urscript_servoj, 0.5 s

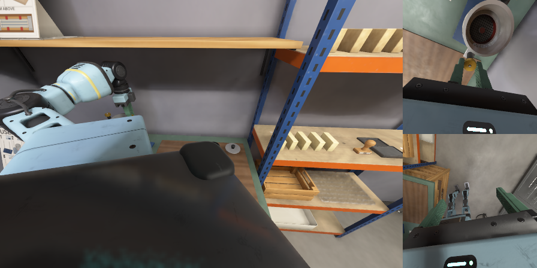R joints 146 43 -101 90 121 -109 49, 431 -259 484, 0 -1 -100, 0 -100 1, 110. L joints 99 131 -79 85 93 -97 116, 24 759 258, 1 0 -100, 32 95 0, 25. Torso joints 492. Base. Head 64 38. Camera 85 78 599, 34 71 -62, 90 -44 0
servoj([2.5569, 0.7489, -1.7628, 1.5659, 2.1151, -1.8952, 0.8502]) # right
rq_move(0) # right
servoj([1.7306, 2.2890, -1.3850, 1.4917, 1.6167, -1.6976, 2.0245]) # left
rq_move(198) # left
set_torso([0.492])
set_base([0.000, 0.000, 0.0000])
set_head([1.1180, 0.6640])

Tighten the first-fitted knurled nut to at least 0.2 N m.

servoj([2.5513, 0.7472, -1.7654, 1.5649, 2.1138, -1.8922, 0.8489]) # right
servoj([1.7367, 2.2812, -1.3880, 1.4851, 1.6065, -1.7054, 0.9572]) # left
rq_move(255) # left
set_torso([0.493])
set_base([0.000, 0.000, 0.0004])
set_head([1.1164, 0.6644])
